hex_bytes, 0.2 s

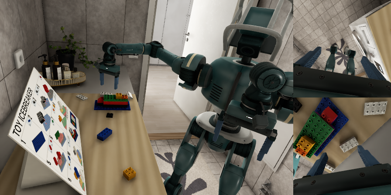R -162 463 1017, 1 100 0, -91 1 41, 82. L 298 339 426, 0 100 0, -84 0 54, 110. Base. Camera 562, 5 45 89, 99 -12 0

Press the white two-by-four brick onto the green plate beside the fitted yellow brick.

7A18C18BF8027FF57A413800800800800800800000800800800
